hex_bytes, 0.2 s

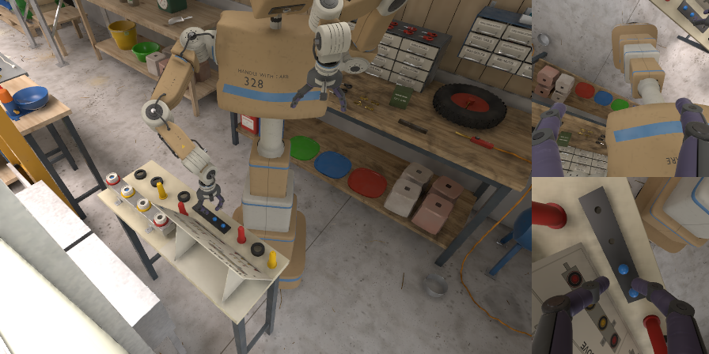R -198 1030 769, -1 100 1, 91 0 41, 26, tips 0 -21 146, 0 21 147. L 168 540 791, 3 96 27, -99 0 10, 126, tips 0 75 146, 0 -74 147. Base. Camera 1962, 2 73 68, 100 -2 0

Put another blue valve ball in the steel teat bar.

7D78448DD800800800CBB800800800800800800800800800800800800000800800800800800800800800800
